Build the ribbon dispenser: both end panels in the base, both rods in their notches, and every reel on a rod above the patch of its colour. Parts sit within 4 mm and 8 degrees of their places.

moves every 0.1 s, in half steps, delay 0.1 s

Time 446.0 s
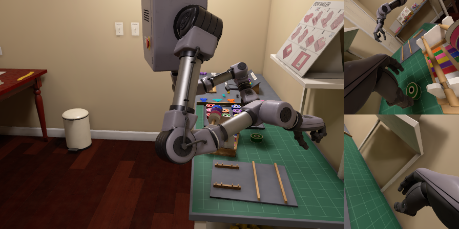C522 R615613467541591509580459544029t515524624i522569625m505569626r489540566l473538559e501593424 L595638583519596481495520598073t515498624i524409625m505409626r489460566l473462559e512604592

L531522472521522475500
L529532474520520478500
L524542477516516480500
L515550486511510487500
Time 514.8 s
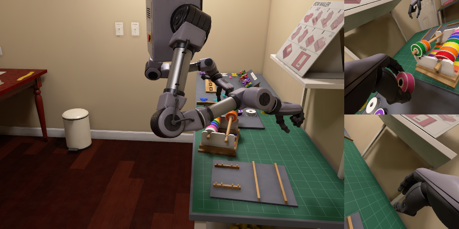C522 R611613499542591507582459540029t515524624i522569625m505569626r489540566l473538559e495593461 L574636628504597476425519564052t515486624i524419625m505419625r488458556l472460551e474596651

L520490463466492516500
L518492468464492516500
L515494474464492516500
L514496478466492516500
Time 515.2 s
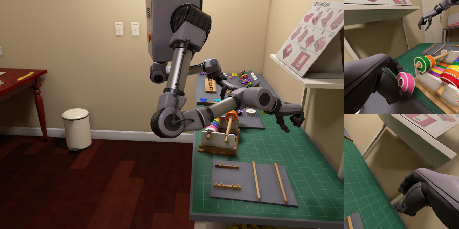C522 R611613499542591507582459540029t515524624i522569625m505569626r489540566l473538559e495593461 L577633618496588453419525554052t515486624i524419625m505419625r488458556l472460551e481599648

L510498483468492516500
L509498487466492518500
L507500489466492518500
L507500491468494516500
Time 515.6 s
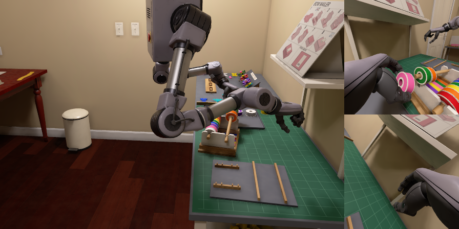C522 R611613499542591507582459540029t515524624i522569625m505569626r489540566l473538559e495593461 L579632614489573432413526542052t515486624i524419625m505419625r488458556l472460551e485600649

L505500491473494511500
L505500493481496508500
L502500496491498505500
hold
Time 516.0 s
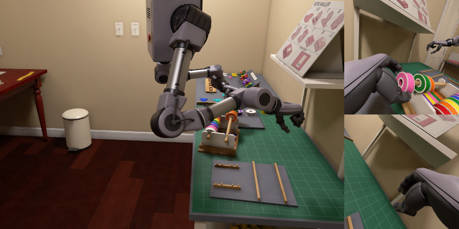C522 R611613499542591507582459540029t515524624i522569625m505569626r489540566l473538559e495593461 L581632611486557419409526534052t515486624i524419625m505419625r488458556l472460551e487600649

L500500500
hold
L500500498
L494504481
L488508465500502500500
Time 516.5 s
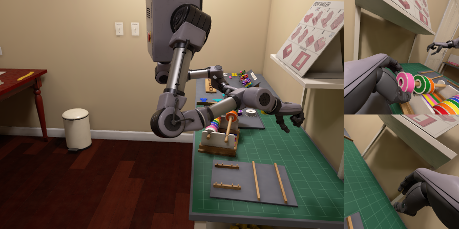C522 R611613499542591507582459540029t515524624i522569625m505569626r489540566l473538559e495593461 L581631611486556418409525533052t515486624i524419625m505419625r488458556l472460551e487600649

L487510459
L490508469
L493506475
L493504475
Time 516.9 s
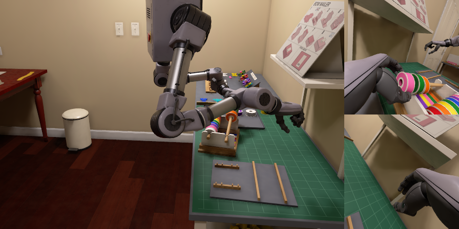C522 R611613499542591507582459540029t515524624i522569625m505569626r489540566l473538559e495593461 L578633604485556418409525534052t515486624i524419625m505419625r488458556l472460551e485602642

L493496475502500500500
L493490475504500500500
L491492477504500500500
L494500479
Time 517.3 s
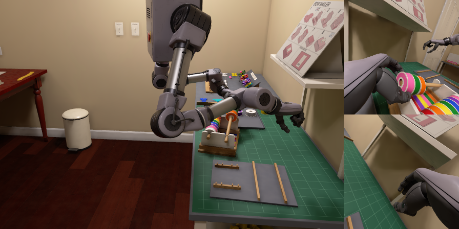C522 R611613499542591507582459540029t515524624i522569625m505569626r489540566l473538559e495593461 L577633599485557419409525534052t515486624i524419625m505419625r488458556l472460551e483604636

L494508481
L496512486496500500500
L497510492
hold
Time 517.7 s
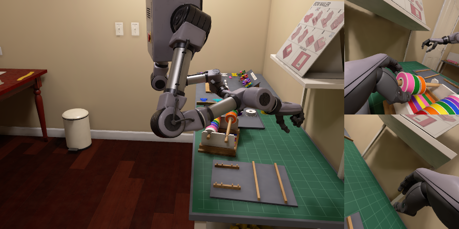C522 R611613499542591507582459540029t515524624i522569625m505569626r489540566l473538559e495593461 L576634595485557419409525534052t515486624i524419625m505419625r488458556l472460551e482604631

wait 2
Lt501492500i500504500m500503500
L500502500t499500500i500501500m500501500
Lt500501500i500499500m500499500
hold
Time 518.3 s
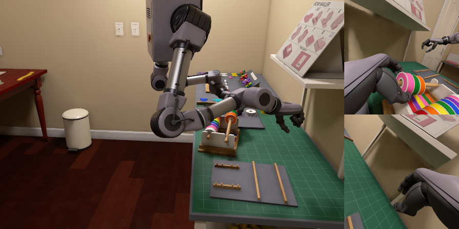C522 R611613499542591507582459540029t515524624i522569625m505569626r489540566l473538559e495593461 L576634595485556419409525534054t514487625i524419625m505419625r488458556l472460551e482604631

Lt501500500i500499500m500499500
L502500504t500501500i500499500m500499500
L509494527t500505500i500495500m500495500
L518490554502500500500t500509500i501492500m500492500r500501505l500501504
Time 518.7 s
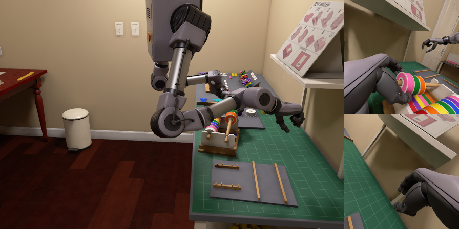C522 R611613499542591507582459540029t515524624i522569625m505569626r489540566l473538559e495593461 L576634595485556419409525534057t515489625i524417625m505417625r488458556l472460551e482604631

L537492576512500497500r500502506
L552496581523500493500r500502506l500501505
L563502571533498490500r500501505l500501505
L564504563537498490500
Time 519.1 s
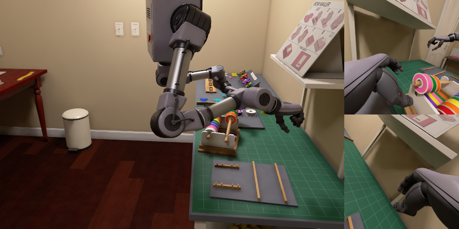C522 R611613499542591507582459540029t515524624i522569625m505569626r489540566l473538559e495593461 L583633609486563423410524536072t515497625i524410625m505410625r489460562l473462555e489602643

L563506559537498490500
L563506559539500487500r500500501l500500501
L563508557539500487500
L565508557539500489500
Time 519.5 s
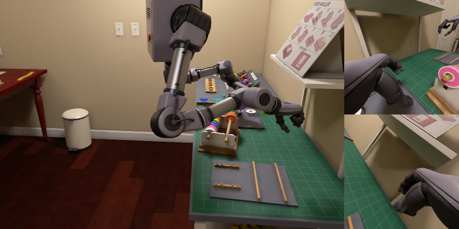C522 R611613499542591507582459540029t515524624i522569625m505569626r489540566l473538559e495593461 L596635622493581442411521541073t515498625i524410625m505409625r489460565l473462559e500602645

L565508557537498490500
L565508559539498487500
L563510557539498487500
L561510555539500489500
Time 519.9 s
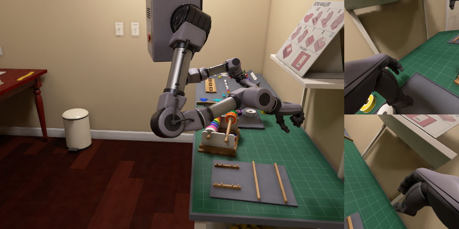C522 R611613499542591507582459540029t515524624i522569625m505569626r489540566l473538559e495593461 L610637635500594466413517546073t515498624i524410625m505409625r489460566l473462559e512602643

L563510557539500489500
L565510557539498487500
L565510557541498487500
L563512555541498487500
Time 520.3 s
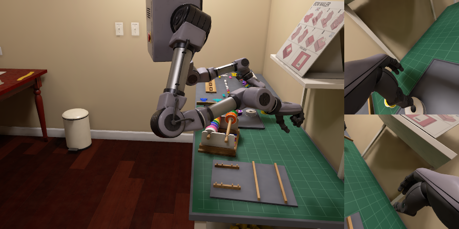C522 R611613499542591507582459540029t515524624i522569625m505569626r489540566l473538559e495593461 L625640650509599495414510549073t515498624i524410625m505409625r489460566l473462559e524600640

L565512557539498487500
L563514557539500487500
L561524553537500490500
L554536546533500490500
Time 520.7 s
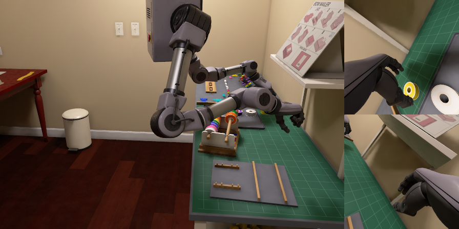C522 R611613499542591507582459540029t515524624i522569625m505569626r489540566l473538559e495593461 L638642663517596522414503551073t515498624i524410625m505409625r489460566l473462559e535596637

L531546529521498494500
L511548511
L500536502
hold
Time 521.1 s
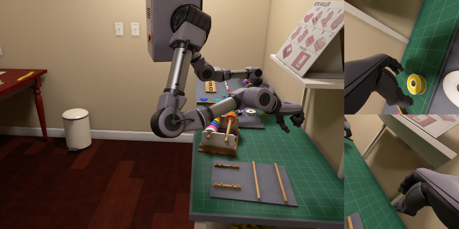C522 R611613499542591507582459540029t515524624i522569625m505569626r489540566l473538559e495593461 L644651668519592534414500550073t515498624i524410625m505409625r489460566l473462559e542593635

L500502500
hold
hold
hold
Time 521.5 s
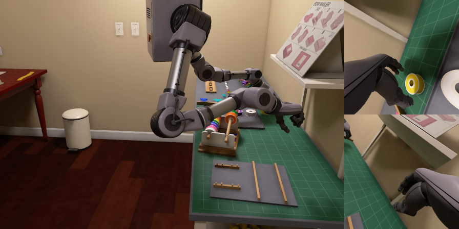C522 R611613499542591507582459540029t515524624i522569625m505569626r489540566l473538559e495593461 L644652668520592534414500550073t515498624i524410625m505409625r489460566l473462559e543592634

L500520498
L500540498t500499500i500502500m500502500
L500548498t500495500i500505500m500505500
L500542500t500492500i499508500m500508500
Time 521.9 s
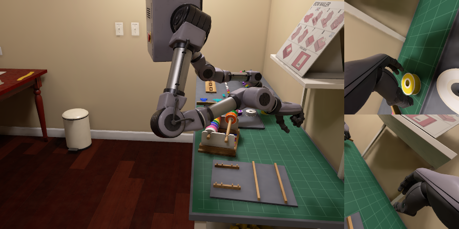C522 R611613499542591507582459540029t515524624i522569625m505569626r489540566l473538559e495593461 L644657668520592534414500550072t515497624i524411625m505410625r489460566l473462559e544592634

L500526500t500490500i499510500m500510500
Lt500489500i499511500m500511500
Lt500490500i500505500m500505500
L498500498500502500500t501499500i500501500m500500499
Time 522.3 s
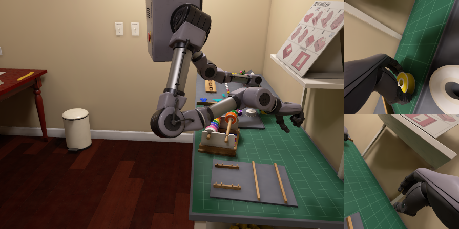C522 R611613499542591507582459540029t515524624i522569625m505569626r489540566l473538559e495593461 L644662668520592534414500550054t514489625i523421626m505421626r489460566l473462559e546590634

Lt501493500i500502500m500502499r500500499l500500499
L500500500t501487498i500506499m500506498r500500497l500500497
Lt501486498i499507499m500507499
L500496500t501485498i499509499m500509499r500500497l500500498
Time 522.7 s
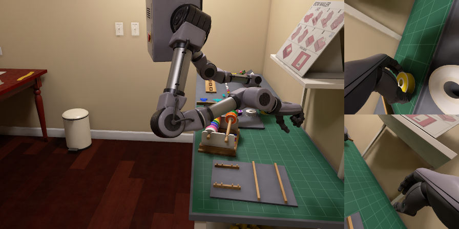C522 R611613499542591507582459540029t515524624i522569625m505569626r489540566l473538559e495593461 L644662668520592534414500551053t515488624i523420625m505420625r489460564l473462557e546591634

L500472500r500500497l500500498
L498446498l500500498
L484426488494500501500m500508498r500500497l500500498
L467424472488500503500
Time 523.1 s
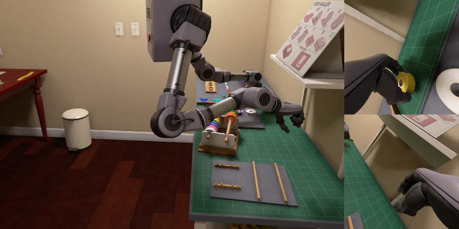C522 R611613499542591507582459540029t515524624i522569625m505569626r489540566l473538559e495593461 L644654667520592533414500551052t515488624i523421625m505421626r489460560l473462555e543592634

L444442452483500506500r500499497l500499498
L428466438477500507500
L420478431473500509500
L420480431471500509500r500499499l500499498
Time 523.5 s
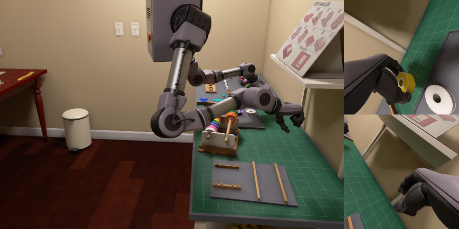C522 R611613499542591507582459540029t515524624i522569625m505569626r489540566l473538559e495593461 L632644657517596521414504551052t515488624i523421625m505421625r488459557l473461553e531599633

L422480431471500509500
L422482431469500510500
L419482429467502510500r500498499l500499500
L420484433465502510500
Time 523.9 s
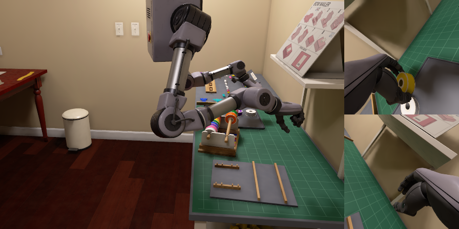C522 R611613499542591507582459540029t515524624i522569625m505569626r489540566l473538559e495593461 L617640643512599504413508549052t515488624i523421625m505421625r488458556l472461551e516604631

L424484434463500510500
L428484438461500511500
L435486443459502513500
L442488450459502513500
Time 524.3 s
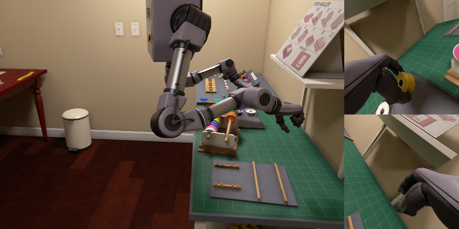C522 R611613499541591507582459540029t515524624i522569625m505569626r489540566l473538559e495593461 L599636627504597476413515547052t515488624i523421625m505421625r488457556l472460551e502606633

L449490458461500511500
L455492463461500511500
L462494470461500511500
L471496475461500511500
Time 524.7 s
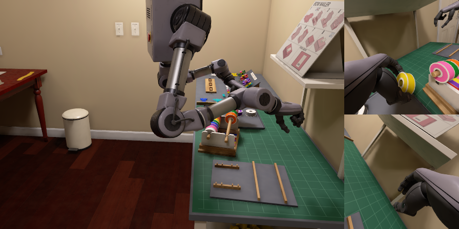C522 R611613499541591507582459540029t515524624i522569625m505569626r489540566l473538559e495593461 L589633618497587451412520542052t515488624i523421625m505421625r488457556l472460551e491604639

L476498481463502510500
L480500484463502510500
L483500488463500510500
L483500490465500510500
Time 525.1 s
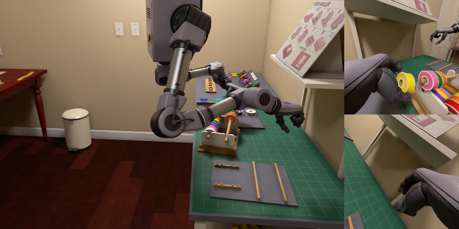C522 R611613499542591507582459540029t515524624i522569625m505569626r489540566l473538559e495593461 L584632613491573433411524538052t515488624i523421625m505421625r488457556l472460551e487601645

L485500490471500509500
L491500493479500506500
L496500496488500503500
hold
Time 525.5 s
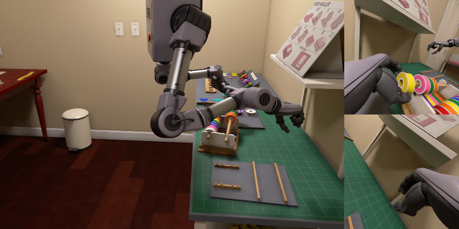C522 R611613499542591507582459540029t515524624i522569625m505569626r489540566l473538559e495593461 L581632611487556418409526533052t515488624i523421625m505421625r488457556l472460551e486600648

L500500500
hold
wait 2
L496502482
L492506465
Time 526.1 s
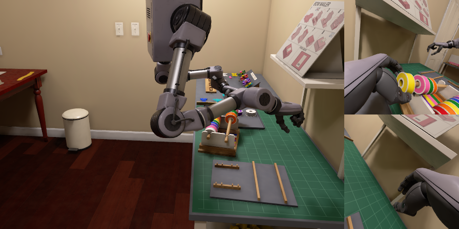C522 R611613499542591507582459540029t515524624i522569625m505569626r489540566l473538559e495593461 L581632611487556418409526532052t515488624i523421625m505421625r488457556l472460551e487600648

L489508461
L490508469
L491506475
L493502473
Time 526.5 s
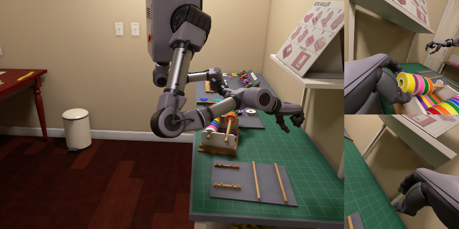C522 R611613499542591507582459540029t515524624i522569625m505569626r489540566l473538559e495593461 L579633603487556418409526532052t515488624i523421625m505421625r488457556l472460551e485602642

L493496473504500500500
L493490477506500499500
L494494479
L494500479
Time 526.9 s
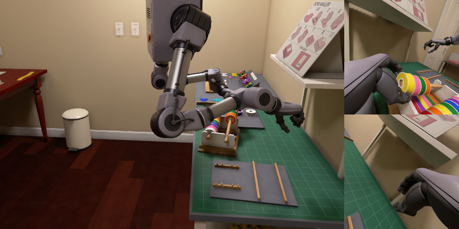C522 R611613499542591507582459540029t515524624i522569625m505569626r489540566l473538559e495593461 L577632598487558420409525533052t515488624i523421625m505421625r488457556l472460551e483604635

L494508481498500500500
L496512484496500500500
hold
L500502498
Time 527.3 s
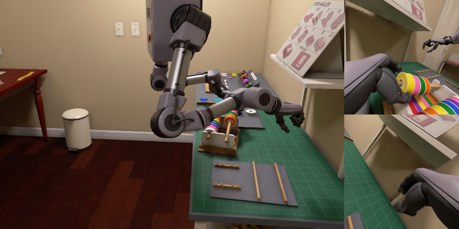C522 R611613499542591507582459540029t515524624i522569625m505569626r489540566l473538559e495593461 L576634595487557419409525533052t515488624i523421625m505421625r488457556l472460551e482604631

hold
hold
L500502500t500489499i500506499m500506499
Lt500496500i500502500m500502500
L500502500t500501500i500499500m500499500
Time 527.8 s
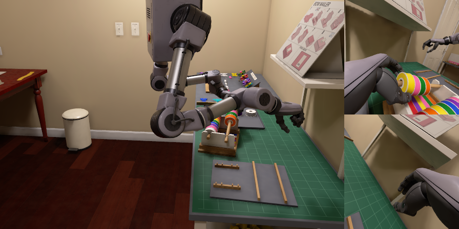C522 R611613499542591507582459540029t515524624i522569625m505569626r489540566l473538559e495593461 L576634595487557419409525533052t515488624i523421625m505421625r488457556l472460551e482605630

hold
Lt501500500i500499500m500499500
L500498504t501500500i500499500m500499500
L509494529t500503500i500497500m500497500
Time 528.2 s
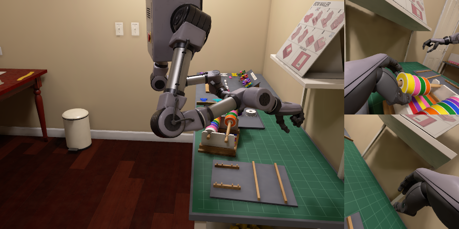C522 R611613499542591507582459540029t515524624i522569625m505569626r489540566l473538559e495593461 L576634595487557419409526533056t514490624i524420625m505420626r488457556l472460551e482605630

L517490556502502500500t500506500i501493500m500493500r500501503l500501502
L523492574511504495500t500508500i501491500m500490500r500501505l500501504
L525496574523504489500t500505500r500501505l500501504
L521502562530506484500r500501505l500501505
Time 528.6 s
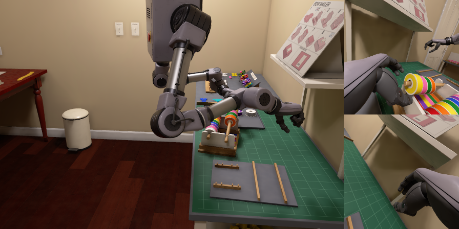C522 R611613499542591507582459540029t515524624i522569625m505569626r489540566l473538559e495593461 L579633605486559421410526535068t515495624i524413625m505413626r488458558l472461553e485602641

L519504556534508484500r500501504
L518506552536508484500i500499500r500502504l500501503
L518506550534508482500l500501502
L517506546534508482500r500501502
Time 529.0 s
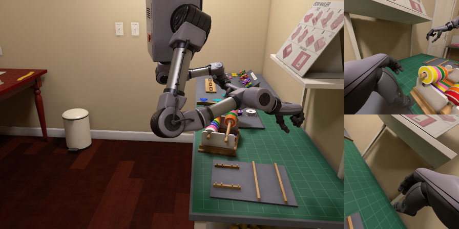C522 R611613499542591507582459540029t515524624i522569625m505569626r489540566l473538559e495593461 L583634617491577437415526545074t515498624i524410625m505409626r489459564l473462558e488600648

L518508550536508482500
L518508550536508484500
L516508551536508484500
L516508549534508484500
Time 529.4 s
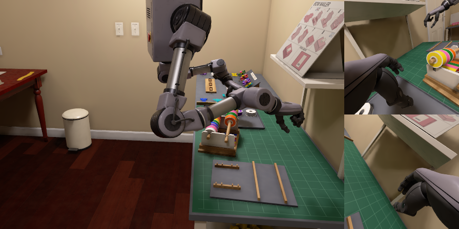C522 R611613499542591507582459540029t515524624i522569625m505569626r489540566l473538559e495593461 L587637629498591459421524556074t515498624i524409625m505409626r489460566l473462559e491599651

L515508547534508484500
L516508549536508482500
L516508549536506482500
L516510549536508484500
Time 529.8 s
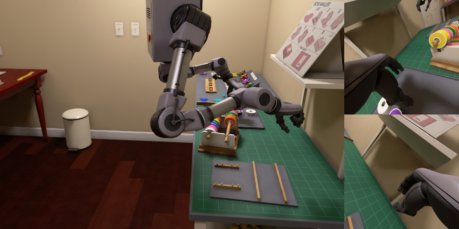C522 R611613499542591507582459540029t515524624i522569625m505569626r489540566l473538559e495593461 L591638640508598482427518566074t515498624i524409625m505409626r489460566l473462559e492599652

L516510549534508484500
L516510549534508482500
L514514549536508482500
L513522547534506484500
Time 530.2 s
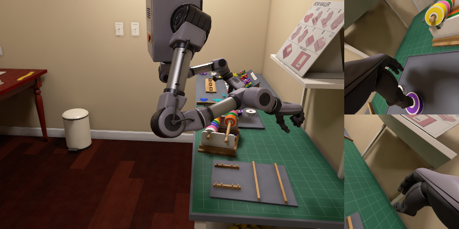C522 R611613499542591507582459540029t515524624i522569625m505569626r489540566l473538559e495593461 L595640651520598506433509573074t515498624i524409625m505409626r489460566l473462559e492599651

L515532541531506486500
L509546525519504492500
L503548510
L500532500502500498500
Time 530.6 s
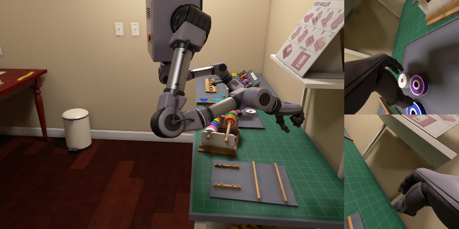C522 R611613499542591507582459540029t515524624i522569625m505569626r489540566l473538559e495593461 L598645659529593524436500577074t515498624i524409625m505409626r489460566l473462559e492601648

L500512500
hold
hold
L500520498
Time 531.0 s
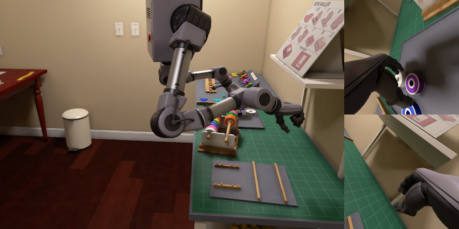C522 R611613499542591507582459540029t515524624i522569625m505569626r489540566l473538559e495593461 L598651660531592525436500577074t515498624i524409625m505409626r489460566l473462559e493601646

L500540498t500498500i500502500m500502500
L500548498t500495500i500505500m500505500
L500542500t500491500i499508500m500508500
L498526500t500489500i499510500m500510500
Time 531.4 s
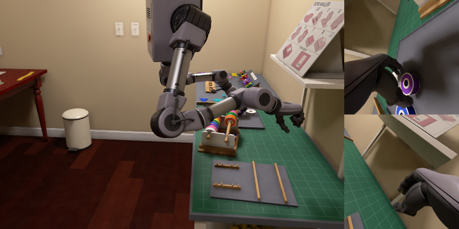C522 R611613499542591507582459540029t515524624i522569625m505569626r489540566l473538559e495593461 L598657660531592525436500577070t515496624i524411625m505411626r489460566l473462559e494602644

Lt500489500i499511500m500511500
L500500500500500502500t500498500i500501500m500501500
Lt501493500i500502500m500502499r500500498l500500499
Lt501487499i500504500m500504499r500500497l500500497
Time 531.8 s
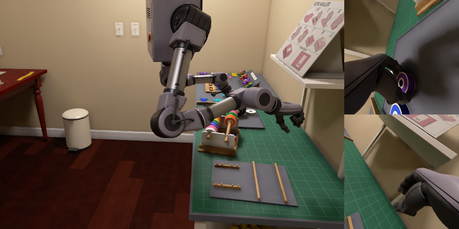C522 R611613499542591507582459540029t515524624i522569625m505569626r489540566l473538559e495593461 L598661660530592525436500577054t514489625i523420626m505420626r489460566l473462559e494603643

Lt501486498i500506499m500506498r500500497
L500496500t501485498i499509499m500508498r500500497l500500497
L500472500m500509498r500500497l500500498
L500444498498500500500m500508499r500500497l500500498
